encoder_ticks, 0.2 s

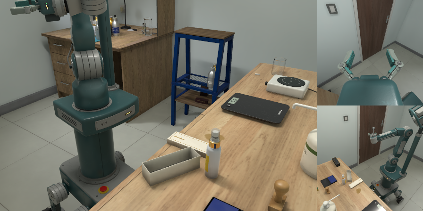R joints 23 -17 127 -84 95 -74, 177 -282 1264, -49 -87 -7, -87 49 9, 70. Camera 952 -548 1355, -62 64 -45, 72 70 -1
2311,1851,3498,1092,3125,1202,70

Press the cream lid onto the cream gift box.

2311,1853,3498,1092,3125,1204,70
